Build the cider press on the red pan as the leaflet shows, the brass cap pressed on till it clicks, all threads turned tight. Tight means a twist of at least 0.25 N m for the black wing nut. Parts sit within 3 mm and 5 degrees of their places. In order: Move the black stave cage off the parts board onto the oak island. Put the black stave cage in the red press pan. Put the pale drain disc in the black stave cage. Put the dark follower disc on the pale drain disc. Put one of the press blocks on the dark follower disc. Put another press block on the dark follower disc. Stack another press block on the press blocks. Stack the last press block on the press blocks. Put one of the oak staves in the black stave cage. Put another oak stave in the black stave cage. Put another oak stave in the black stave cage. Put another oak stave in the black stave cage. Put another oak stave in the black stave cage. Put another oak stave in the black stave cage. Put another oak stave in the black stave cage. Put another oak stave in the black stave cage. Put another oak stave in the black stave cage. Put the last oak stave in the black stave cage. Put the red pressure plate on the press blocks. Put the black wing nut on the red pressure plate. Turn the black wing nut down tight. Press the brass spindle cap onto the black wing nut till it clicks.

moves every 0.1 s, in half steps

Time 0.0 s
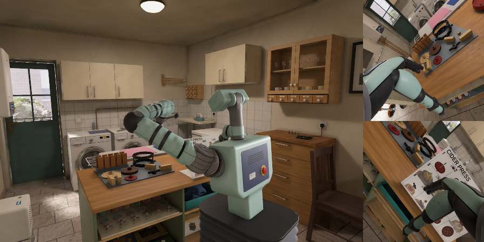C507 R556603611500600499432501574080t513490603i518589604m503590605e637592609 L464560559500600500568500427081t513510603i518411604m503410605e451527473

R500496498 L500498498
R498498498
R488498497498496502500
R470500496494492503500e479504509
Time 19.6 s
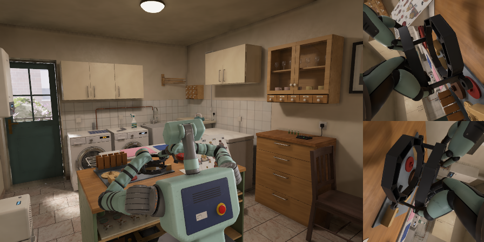C507 R469607609509559580401500511012t514527604i519550605m504553605e559592587 L435608593439550562433509426014t512476604i518452605m503447605e407628504

hold
hold
hold
hold
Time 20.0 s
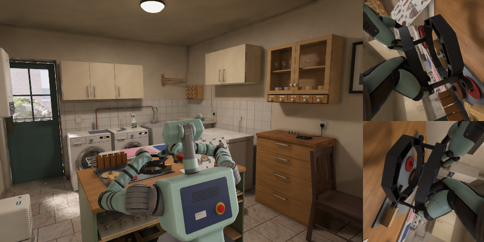C507 R469607609509559581401500511012t514527604i519550605m504553605e559591587 L435608593439550562433510427014t512476604i518452605m503447605e407628505

hold
hold
hold
Lt507477491
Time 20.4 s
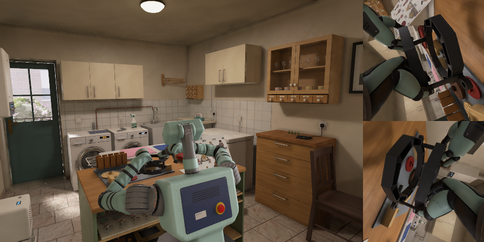C507 R469607609509559580401500511012t514527604i519550605m504553605e559592587 L435608594439550562433509426014t512476604i518452605m503447605e407628505

R501504494 L503504494
R500530496502500500500 L501532494
R498558498502498500500 L499558496502498500500
R498574500 L498574498
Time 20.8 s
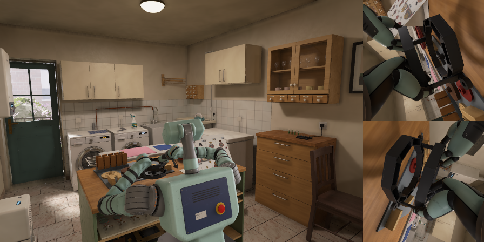C507 R469617609508558581401499510012t513527604i519550605m504553605e559596588 L434618594438549561434509426014t513476604i518452605m503447605e407633502

R500576498502498498500 L500576496504498499500
R500566496 L501564494
R500550496502500500500 L501548494
R500532496 L500530496
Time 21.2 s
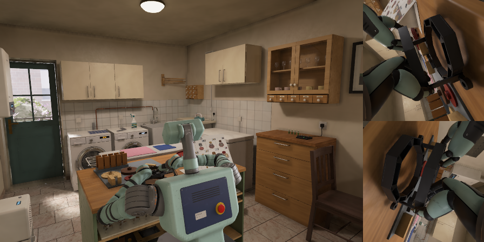C507 R468631609507557582400500509012t513527604i519550605m504553605e560605588 L434632594438549562434511426014t513476604i518452605m503447605e408642496

R500518496 L500518496
R502506498
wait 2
Rt502521492i498486495m500492497 L500496496t506480493i498512495m501510496
R500496498t501509497i499494498m500497498 Lt503491498i499505498m500504499
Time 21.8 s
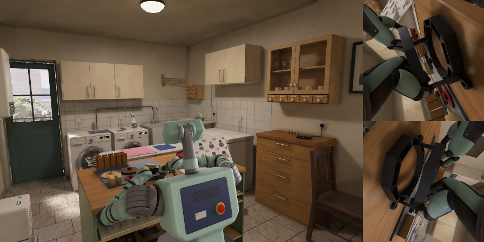C507 R468633609507557582400500509012t514527604i520551605m504553605e560607587 L434634593438549562434511426014t513476604i518452605m504447605e408643495

Rt500499500i500501500m500501500 Lt500501500i501500500m499500500
Rm500501500 Lt500501500i501499500m500499500
Rt500499500i500501500m500502500 Lt500501500i500499500m500498500
Rt500498500i500502500m500502500 Lt500502500i499499500m500498500
Rt500496500i500505500m500504500 L500496498t500504500i500496500m500496500
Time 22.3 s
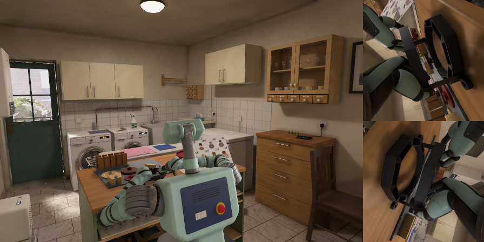C507 R468633609508557582400500510017t514524604i520553606m505556605e560607587 L434634593438549562434511426020t512479604i519448606m503445606e408643495

Rt499491500i499510499m500508500 Lt500508500i500488499m500492499
Rt499493500i499508500m499506500 Lt500505500i499486499
Ri499505500 Lt500502500i499492500m500496500
Li499498500
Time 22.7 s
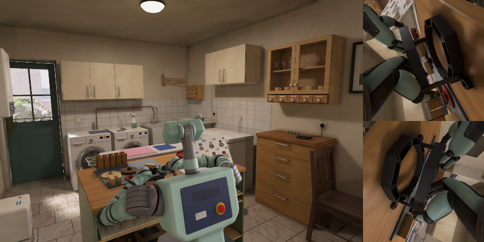C507 R468633609508557582400500510032t513517604i519562605m504562605e560607587 L434634593438549562434511426035t512485604i518436605m503437605e408643495

Ri499500500
R500494496i499500500 L500494498i500501500
R500474496 L500476498
R502450498 L500452498
R501448504500490500500 L500444496499506496500
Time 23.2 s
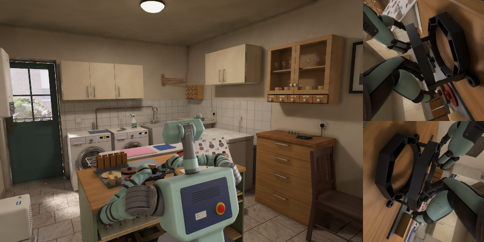C507 R469628609508557582400500510033t513516604i518562605m504563606e560605588 L434629594438549562434511426035t512484604i518437605m503437605e408641497

R499458508500476500500 L500448496496512487500
R499470512502468500500 L500460498492516483500
R498480514502466500500 L498472498491520479500
R498486514500466500500e533484496 L499480496491522477500
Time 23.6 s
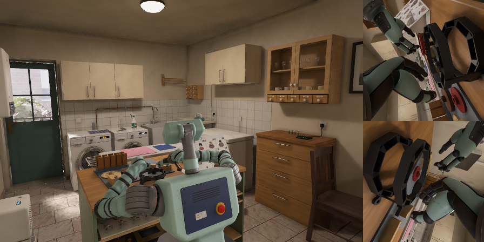C507 R468621612490557582401500488033t513516604i518562605m504563606e567600587 L434621593453559565427516433034t512484604i518437605m503437605e403634497

R500488514500466500500 L497482496491522479500
R500486514500464500500 L496484498489522478500
R498486514500464500500 L498484498489522476500
R498486516500466500500 L498488498491520477500
